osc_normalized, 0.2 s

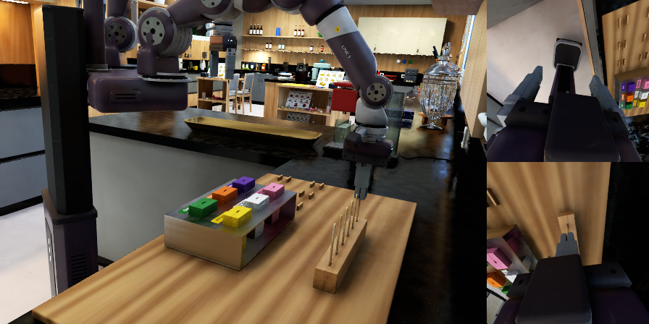R 369 -574 124, -1 0 -100, 50 -87 0, 1. L 349 38 337, 0 0 -100, 0 -100 0, 94. Base. Camera -300 -1109 404, 53 80 -27, 84 -54 6

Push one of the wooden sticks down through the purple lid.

[0.000, 0.000, 0.129, 0.000, 0.000, 0.000, 1.00, 0.000, 0.000, 0.000, 0.000, 0.000, 0.000, -1.00, 0.000, 0.000, 0.000]
